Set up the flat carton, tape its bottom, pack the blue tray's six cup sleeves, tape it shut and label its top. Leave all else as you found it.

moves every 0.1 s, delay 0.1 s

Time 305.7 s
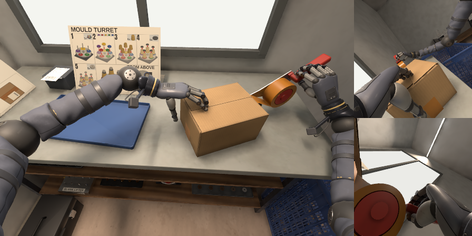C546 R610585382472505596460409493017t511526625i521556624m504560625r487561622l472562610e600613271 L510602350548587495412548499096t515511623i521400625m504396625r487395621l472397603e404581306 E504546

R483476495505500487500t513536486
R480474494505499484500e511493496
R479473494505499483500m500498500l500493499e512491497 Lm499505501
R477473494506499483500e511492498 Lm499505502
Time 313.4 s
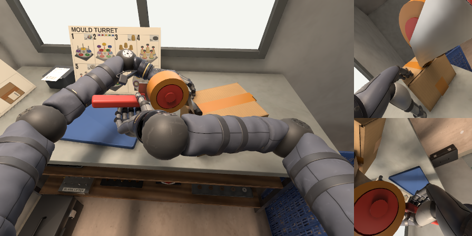C546 R471579334466493594467594495018t516527625i521558625m504561626r488562622l472561610e563582308 L500601368545588486413547514096t515511623i521400626m504396625r487395622l472397603e420577314 E504546

R492529500504500485500
R495523500503500488500t508535485
R497519500502500491500 Li499510502
R497519501502500491500i500493498
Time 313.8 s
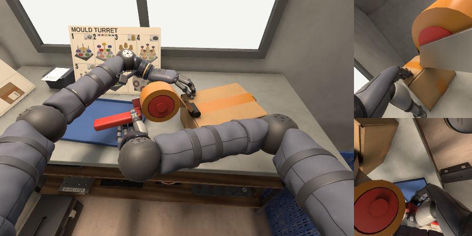C546 R467591333465494594494600504018t516527624i521559625m504561626r487562622l472561610e555580309 L500601367545588486413547514096t515511623i521401626m504396625r487395622l472397603e420577314 E504546

R497519502502500491500
R497518502502500492500e491505498 Lm500513501
R497518501502500492500e491513495 Li500510502
R498519501502500492500e492519493
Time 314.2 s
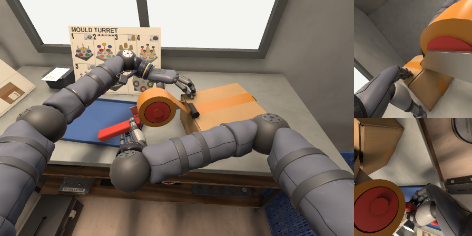C546 R466599333464495593510599509018t516527624i521559625m504561626r487562622l472561610e551580309 L500601367545588485413547514096t515511623i521401626m504396625r487395622l472397603e420577314 E504546

R499519501502500492500e493521492 Li500511502
R499519501502500493500t506535486e494521491 Lm500513501
R498518501502500494500e494520491
R498517501501500496500e495515493
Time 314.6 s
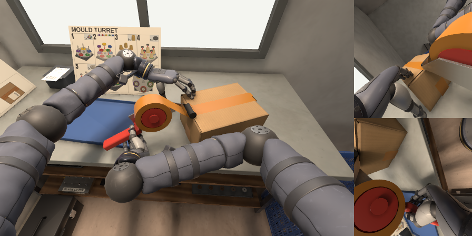C546 R465607332464497593525596513018t516527624i521559625m504561626r487562622l472561610e547588306 L500602367545588485413547514096t515511623i521400626m504396625r487395622l472397603e420577314 E504546

R498514500499501503500 Lm499512501
R498510500496501511500
R498506501494500518500
R500500502493500522500i499492497
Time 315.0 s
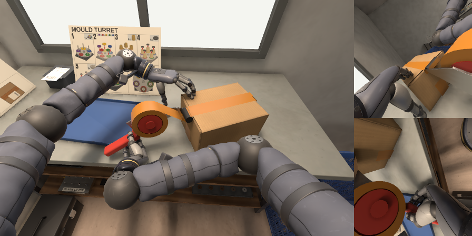C546 R463613331464497593524596513017t515528624i521559626m504561626r487562622l471561610e546594303 L500601368545588486413547514096t515511623i521400626m503396625r487395622l472397603e420577314 E504546

R496493497492498523500t499527487i499477492m501491496r500497499l501500500 Lm501513501
R492484491491496522500t498525488i499476492m501489495
R495469489492495519500i499478492l502498500 Lm501511502
R501454488493495517500t499528487i499480493r501497499
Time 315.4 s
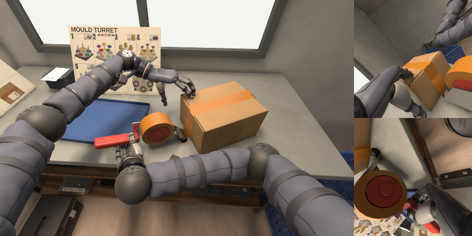C546 R461610329463496593492600501016t520533623i521565627m504563626r487561621l472558609e552598301 L500601368545588486413547514096t515511623i521400626m503396625r487395622l472397603e420577314 E504546

R505447487493495516500 Lm502511502
R505446487493495515500
R504445487494495514500t495526488i499477492m500491496l499501500e500491504
R505446489494495514500e498492504
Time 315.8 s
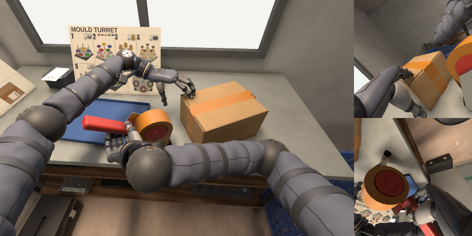C546 R462588323456496590468594489013t525537622i521568627m504562626r488558620l473555609e556595303 L500601368545588486413547514096t515511623i521400626m503396625r487395622l472397603e420577314 E504546

R510447495494497515500t489523490i499477493m500493497r500499500e500492504
R516449503493500516500t489523490i499474492e509485507
R521452511492502517500t488522490i500475492e524472511 Li499511502
R525454516492503518500t487522490i500473491e537464511
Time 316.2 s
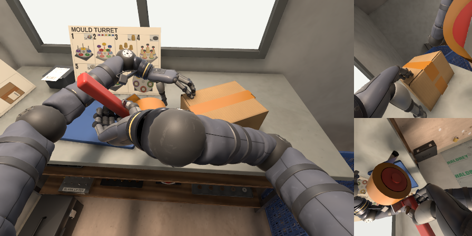C546 R467565320454495588448582477013t526538622i520569627m504561626r488557620l472556609e558591305 L500602368545588486413547514096t515511623i521400626m504396625r487395622l472397603e420577314 E504546

R526455518492504518500e540461507
R525457517492504517500t487522490m501490496r500499500e535469503
R519466513494503513500
R513478509496501508500t486522490
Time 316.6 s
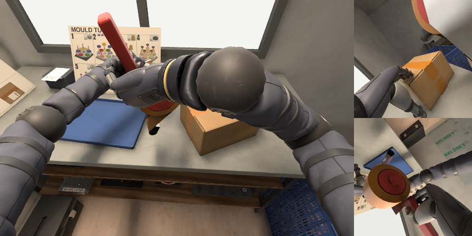C546 R478545327460495591426561471014t523537622i520568627m503562626r488558621l472556609e573576308 L500601368545588486413547514096t515511623i521400626m504396625r487395622l472397603e420577314 E504546

R506489506498501504500
Rt486523489r500497499
Lm502511501
Li499511502
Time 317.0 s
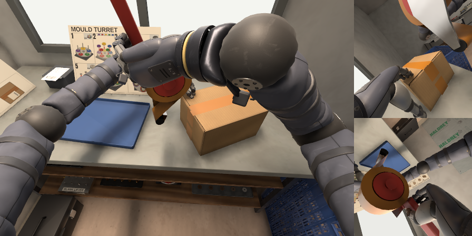C546 R482538329462495592421553470015t519534623i520566627m504562626r488559621l472556609e576574308 L500601368545588486413547514096t515511623i521400626m504396625r487395622l472397603e420577314 E504546

Ri500477492
Lm502511502
R499500502
hold
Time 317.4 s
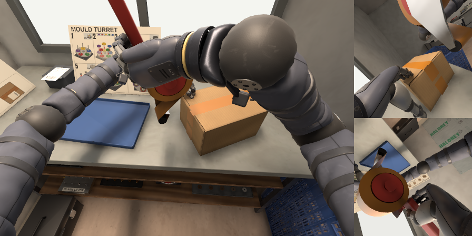C546 R482538329462495592421553470015t519534623i521565627m504562626r487559621l472557609e576575308 L500601368545588486413547514096t515511623i521400626m504396625r487395622l472397603e420577314 E504546

hold
hold
R515500508498500503500 L498501501
R531499515496500506500t488525489r501495498l501499500 L497493504
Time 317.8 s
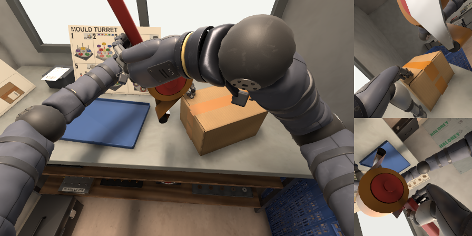C546 R482538329462495592421553470015t519534623i521565627m504562626r487559621l472557609e576575308 L500601368545588486412546514096t515511623i521400626m504396626r487395622l472397603e420577314 E504546

R543498519495500508500 L495491513i499509502m501508501
R548497520495499509500 L493492519i499503501m500502500
R548496520494499510500e534519475 L492493518i500497500m499493499
R548496520494500510500 L493495514i501489497m498491498
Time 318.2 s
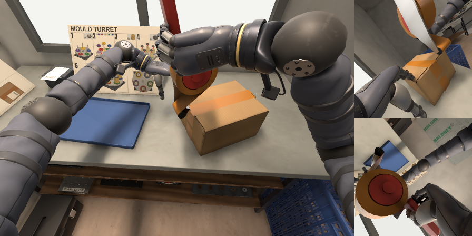C546 R501538337461498592415539465016t518532624i521564627m504561626r488558621l473556609e591582299 L497597373542590485411544513089t515511623i520410628m506405627r487395622l472397603e424573315 E504546

R548497520495501509500i499480493r501496498l499500500 L496498508i501488497m498492498
R548498521495501509500 L499499503m499496499
R547500521495500510500 Li501493498
R547502521496500509500
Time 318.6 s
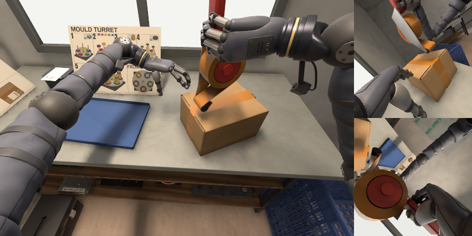C546 R523537347462500592410522463016t517532624i521564627m504561626r488559621l472557609e603589288 L495597377541590485411543514096t515511623i521399626m504396625r487395622l472397603e429570317 E504546

R547503522496500509500e509513483
R547504522496500509500
R547504522496501509500
R547504521497501509500
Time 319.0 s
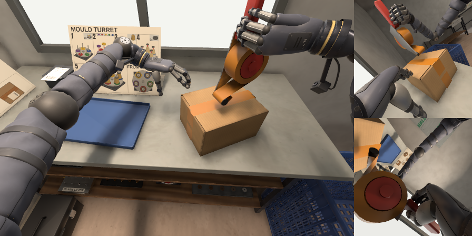C546 R544539356461500592408506461016t516531624i521563627m504561626r488559621l471557609e608595280 L495597377541590485411543514096t515511623i521397625m504396625r487395622l472397603e429569317 E504546

R546504521497500509500
R546504522496500509500
R547504522496501508500i499483493m501492496r500496499l501499499
R547504521496501508500
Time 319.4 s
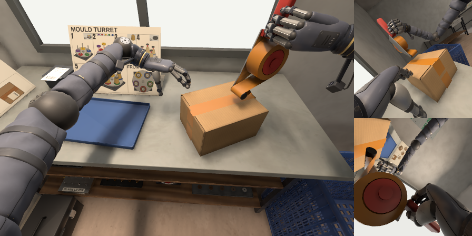C546 R565541366461500592408491461016t515530624i521562626m504561626r488559621l471558610e608597278 L495597376541590485411543514096t515511623i521397625m504396625r487395622l472397603e429569317 E504546

R546507521496501510500
R544512521495500511500t492529487i500485494l501498500
R541519521494500512500
R540524521494501513500
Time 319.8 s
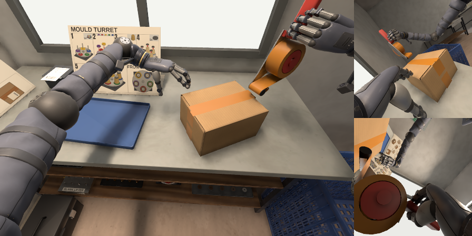C546 R585546376461500592411473462017t513529624i521560625m505560625r488560621l471559609e608595281 L495597376541590485411543514096t515511623i521397625m504396625r487395622l472397603e429570317 E504546

R538526520494501513500i499488496m500494498r501495498l502496499
R534524518495501513500
R526518514496501510500t496531488i499489496
R517512509497500506500
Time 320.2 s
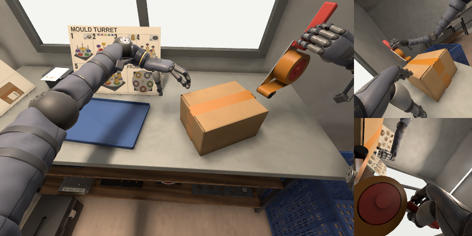C546 R601558384462500592419453466017t511528624i521559625m504560625r488560621l471559610e605591285 L495597376541590485411543514096t515511623i521397625m504396625r487395622l472397603e429569317 E504546

R508505504
Rt497531488
hold
Rt498532488
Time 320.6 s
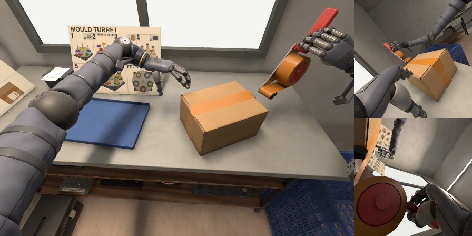C546 R605560386461500592420450466017t511528624i521559625m504560625r488560621l471559610e605588287 L495597376541590485411543514096t515511623i521397625m504396625r487395622l472397603e429570317 E504546

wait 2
R500498499t499532487
R500497498
R500497498
Rt500532487
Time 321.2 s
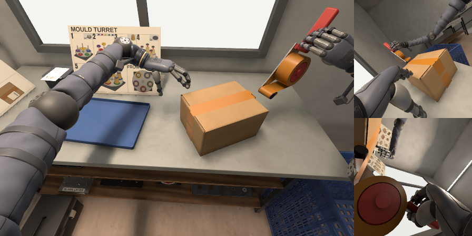C546 R605560386461500592420450467017t512528624i521559625m504560625r488560621l471558610e605588287 L495597376541590485411543514096t515511623i521397625m504396625r487395622l472397603e429570317 E504546

hold
hold
R502515498495503501500 L495484499500497499500t500491501i500505500m500506500r500506500l501503502
R504531497490507501500t500531488l501497499e505524481 L491467499500493497500t500485501i500511500m500512500r500512500l501508504e474491496
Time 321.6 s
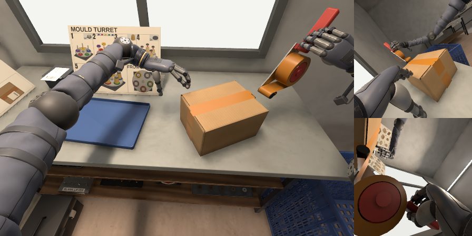C546 R605560386462501592420450467017t513528624i521560625m504560625r488559621l472558610e605588287 L495596376541590485411543513096t515511624i521397625m504396625r487395622l472397603e429570317 E504546

R505541496488509501500e506527476 L489458500501491496500t500487500m500512500r500512500l501509504
R506542496487509501500 L489457500501491496500t500489499i500506498m500512500r500512500l500510504
R507545496485509502500 L489457500500490496500t500488500i500509499m500512500r500512500l500512502
R508543497484510502500t501532488m500495498 L487459500500489496500t500485500i500513500m500512500r500512500l499512501
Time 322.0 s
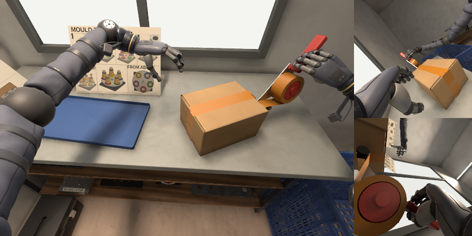C546 R608580385474519595418444489017t513528624i521560625m504560625r488559621l472558609e607599278 L491578377548588492412548502068t515493624i521409625m504412625r487411622l473411609e418565315 E504546

R508538497483512502500 L480463500502487495500t500487500i500513500m500512500r500512500l499509499
R509530496481513502500 L473470501502485494500t500490500i500512500m500512500r500512500l499509499
R510519496480512502500 L467481502502484493500t500492500i500512500m500511500r500511500l500509500e462503479
R510510496481512502500e519491483 L465492502503483493500t500499500i500502500m500501500r500505500l500504500e460505475
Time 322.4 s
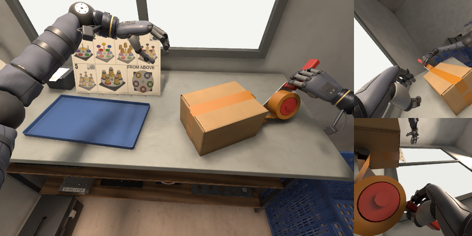C546 R613597383490544589421442519017t513528625i521560625m504560625r488559620l472557609e609606268 L482563378555584505418555484037t515478624i521426625m504427625r487427622l472425609e405563310 E504546

R510507496481513503500e521486485 L464498502504483494500t501488497i500506499m500503499r500504500l500504500
R511507496480513504500 L464500502504483494500t499500500i500501500m500501500
R511508496480513504500t502532487 L463501502503483494500t500491498i500506499m500504499
R511509496480513503500 L463501503503483494500t499503501i500501500m500502500
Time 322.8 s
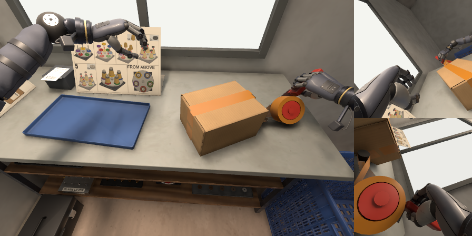C546 R618602382504568573429450550017t513528625i521560625m504560625r488559620l472557609e617600262 L466562380558577525430563467026t515472623i521431625m504431625r487432622l472430609e388566298 E504546

R511511495480513503500 L462502503504483494500t500496500i500502500
R510511495481513504500 L461504503505483494500t501489497i500506499m500503499
R510512495481513504500i499486495l499499500 L459505503505483495500t501500500i500500501m500500501e478500470
R511513495480513504500 L458507503505483496500t500507502i500498501
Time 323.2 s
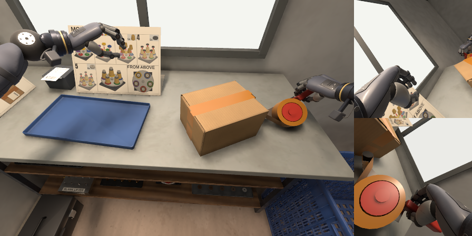C546 R623608379512586549444465575017t515529624i521561626m504560625r488559620l472557609e622593262 L449563383556570545446572455014t516464622i521436624m504434624r487433622l472430609e377569285 E504546

R511512494480513504500 L458508504505483496500
R509511494480513503500 L459508504505484497500t499505501
R508510495481513503500 L459508504505484497500
R508508494483514504500 L460508503505485497500
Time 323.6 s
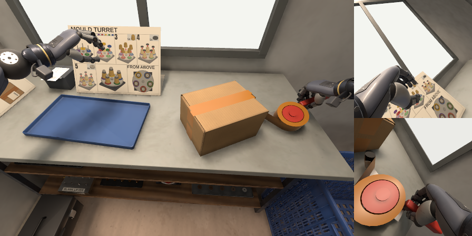C546 R628615375515597518462488592017t515530624i521562626m504560625r488558620l471556609e621587268 L430566385546563563463578449026t515473625i521433626m504433626r487433622l472430609e369569273 E504546

R508505490490517504500 L468507503504488498500
R508503486497521502500 L479504502503492498500
R508502484500523502500 L491501500502496499500
R507501484501524502500
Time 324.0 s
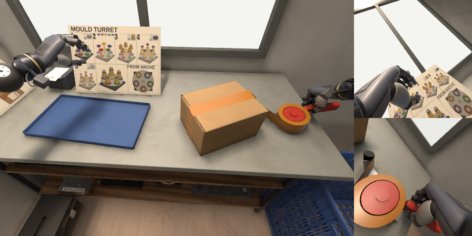C546 R632618370512599503490499599017t515530624i521562626m504561625r488559620l471557609e622586269 L418569387537558573474582449026t515474624i521433626m504433626r487433622l472430609e367571266 E504546

R505502484501524502500
R503503484500523502500 L499500500
R501502483500523502500
R501502482501524502500i500484494r500496498l501499500
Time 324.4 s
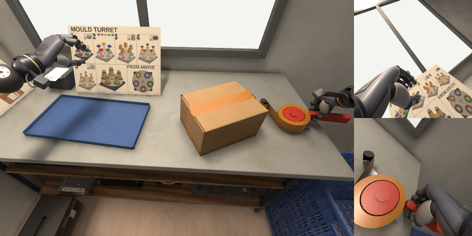C546 R634619363510599500525497597017t515530624i521562626m504561625r488559620l471557609e625587261 L417568387537557573474582449026t515474624i521433626m504433626r487433622l472430609e367571266 E504546

R499502483501524503500
R497502483501523503500
R496502483501523502500
R495503484501524502500e499503498
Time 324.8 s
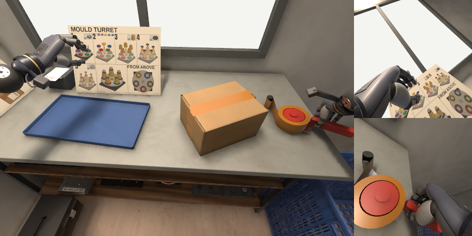C546 R633621355507600499557497582017t515530624i522561626m504561625r488559620l472557610e626589257 L417569387537557573474582449026t515474624i521433626m504433626r487433622l472430609e367571266 E504546

R493503485501524503500
R491503485500523503500t501530488i499485495m501495499r500497499l501498499
R490503486500523502500
R489502487501523502500
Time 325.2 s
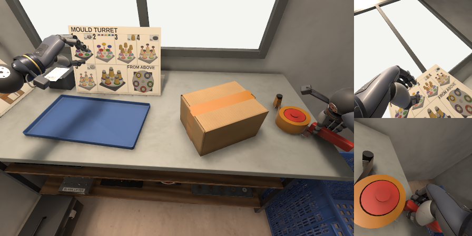C546 R630622348504600499583498556017t515530624i522561626m505561626r488559620l472557610e625591257 L417569387537557573474582449026t515474624i521433626m504433626r487433622l472430609e367571266 E504546

R487502488501523502500
R487503490501522502500
R490502492500517502500
R493501495500512501500
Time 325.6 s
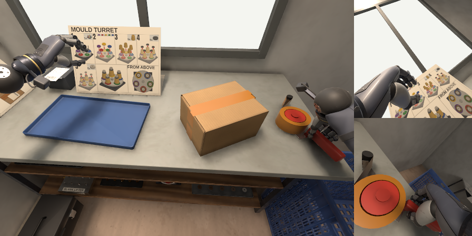C546 R625623343501600500597499526017t515530624i522561626m505561626r488560620l472558609e621596260 L418569387537557573474582449026t515474624i521433626m504433626r487433622l472430609e367571266 E504546

R496500497500507501500
hold
R500500500
Rl502497499
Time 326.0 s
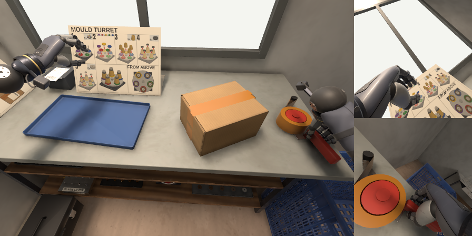C546 R624623342500600500598500518017t515530624i522561626m505561626r488560620l472558609e619597262 L418569387537557573474582449026t515474624i521433626m504433626r487433622l472430609e367571266 E504546

hold
hold
R499500501
hold
hold
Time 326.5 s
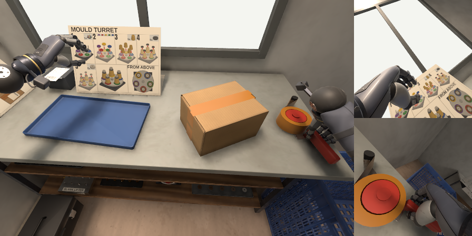C546 R623624342500600500598500518017t515530624i522562626m505561626r488560620l473557609e619597262 L417569387537557573474582449026t515474624i521433626m504433626r487433622l472430609e367571266 E504546

hold
R500500500t500515495i499492497m500497499r500498499l501499500
Rt499500500i500499500m500499500r500500501l500501500
Rt500499500i500501500m500502500r500502500l500502500
Rt500498500i500503500m500503500r500503500l500502500
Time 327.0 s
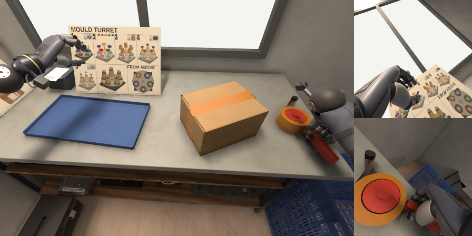C546 R623624342500600500598500518019t515528624i522563626m505561626r488560621l473558609e619598262 L418569387537557573474582449026t515474624i521433626m504433626r487433622l472430609e367571266 E504546

Rt500497500i500504500m500504500r500504500l500504500
Rt500493499i500508499m500508499r500508500l501508500
Rt500490500i500512499m500512499r500513501l500513500
Rt500493500i499509499
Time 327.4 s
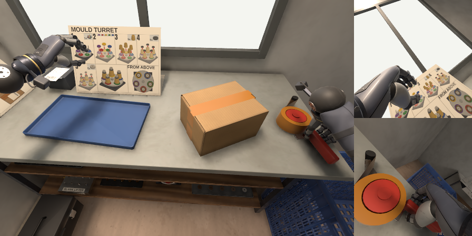C546 R623624342500600500598500518031t515523624i522569626m505568626r488567621l473565609e619597262 L418569387537557573474582449026t515474624i521433626m504433626r487433622l472430609e367571266 E504546

Ri499504500m499505500l500510500
Rl500507500
Rl500504500
R500499500
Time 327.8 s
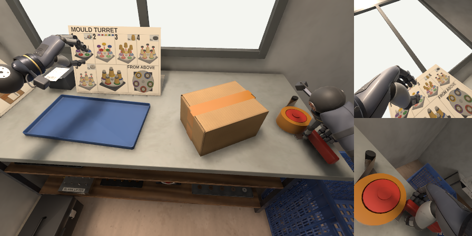C546 R623624342500600500598500518043t515518624i521576626m504576625r488575622l473577610e619597262 L418569387537557573474582449026t515474624i521433626m504433626r487433622l472430609e367571266 E504546

hold
R500499500 L500500500
hold
R500499499
R500496499
R500491500
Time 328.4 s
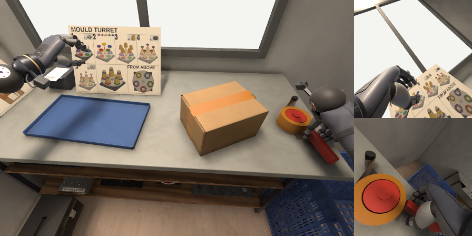C546 R623623342500600500598500518043t515518624i521576626m504576625r488575622l473578610e619597262 L418569387537557573474582449026t515474624i521433626m504433626r487433622l472430609e367571266 E504546

R500483500
R500475500500499500500
R499466500500496500500e506485506
R497458499500490500500e510478503
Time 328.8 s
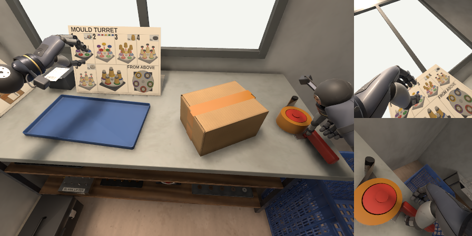C546 R623616342500600500598500518043t515518624i521576626m504576625r488575622l473578610e620595264 L418569387537557573474582449026t515474624i521433626m504433626r487433622l472430609e367571266 E504546

R495451499500484500500e512475501
R493446498500479500500e511474501
R492448498500476500500e514469496
R490455498500474500500e516466490
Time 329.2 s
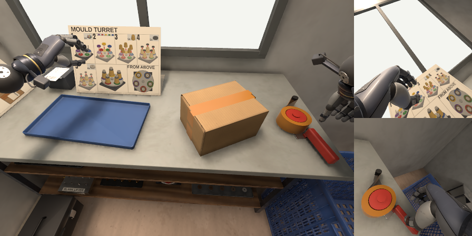C546 R621595342500600500592500540043t515518624i521576626m504576625r488575622l473578610e624585265 L418569387537557573474582449026t515474624i521433626m504433626r487433622l472430609e367571266 E504546

R488470497500473500500e513475487
R486486497500472501500
R485496497500472501500
R485499497500472500500
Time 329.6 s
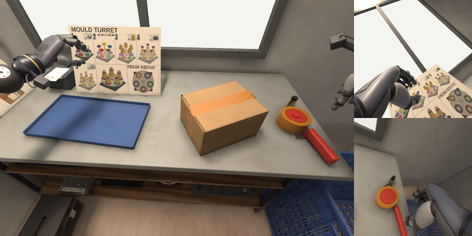C546 R616582341500600500568500574043t515518624i521576626m504576625r488575622l473578610e630574260 L418569387537557573474582449026t515474624i521433626m504433626r487433622l472430609e367571266 E504546

R484500496500473500500
R484500496500473501500
R484500497500472501500
R484499497500472500500
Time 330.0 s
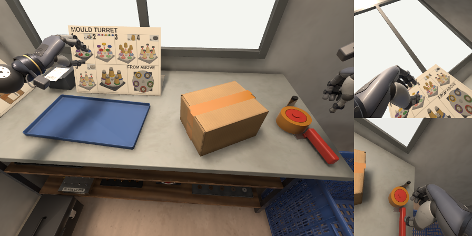C546 R609581339500600500531500595043t515518624i521576626m504576625r488575622l473578610e632573254 L418569387537557573474582449026t515474624i521433626m504433626r487433622l472430609e367571266 E504546

R483497496500473500500
R482494496500473501500
R481492496500472501500
R480491496500472500500
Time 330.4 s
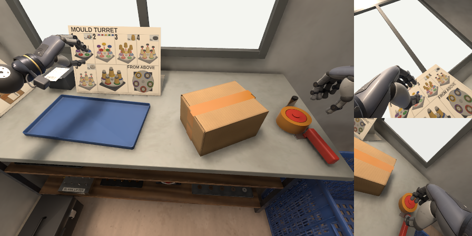C546 R601580338500600500489500599043t515518624i521576626m504576625r488575622l473578610e633573252 L418569387537557573474582449026t515474624i521433626m504433626r487433622l472430609e367571266 E504546

R479490496500473500500
R480490496500473500500
R483491497500476500500
R487494498500482500500
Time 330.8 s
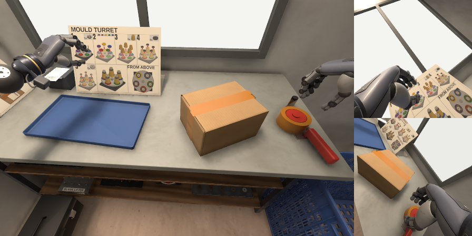C546 R592576336500600500449500586043t515518624i521576626m504576625r488575622l473578610e631575258 L418569387537557573474582449026t515474624i521433626m504433626r487433622l472430609e367571266 E504546

R492497498500489500500
hold
hold
R500500500
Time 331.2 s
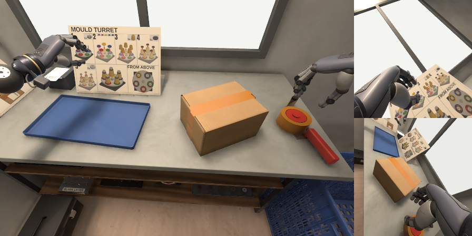C546 R588574335500600500434500575043t515518624i521576626m504576625r488575622l473578610e629575262 L418569387537557573474582449026t515474624i521433626m504433626r487433622l472430609e367571266 E504546

hold
B500500502
B500500510
B500500521
B500500532
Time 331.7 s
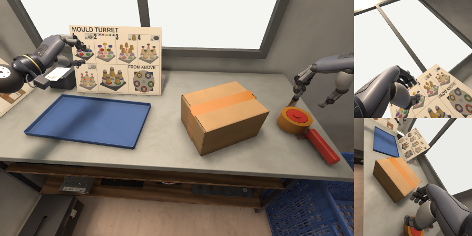C546 R588574335500600500434500575043t515518624i521576626m504576625r488575622l473578610e629575262 L418569387537557573474582449026t515474624i521433626m504433626r487433622l472430609e367571266 E504546

R498499500500499500500 L498500499 B500500542
L498500499500499500500 B500500551
R499500500 B500500558
B500500565
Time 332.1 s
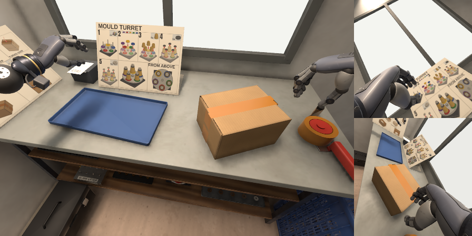C546 R588574335500600500434500575043t515518624i521576626m504576625r488575622l473578610e629575262 L417569387536558573474582449026t515474624i521433626m504433626r487433622l472430609e366571265 E504546

R499500501 L499500500 B500500570
L498500499 B500500574
B500500577
B500500579
